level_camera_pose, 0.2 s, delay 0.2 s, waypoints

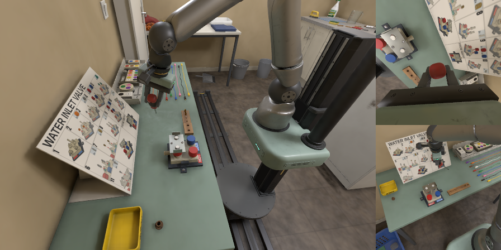R -116 351 515, -24 96 10, -94 -26 21, 33. Base. Camera 1379, 2 67 74, 100 -3 0
R471588379476596510406474521033 B500500500

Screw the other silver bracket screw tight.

R465608385485582555402481501023
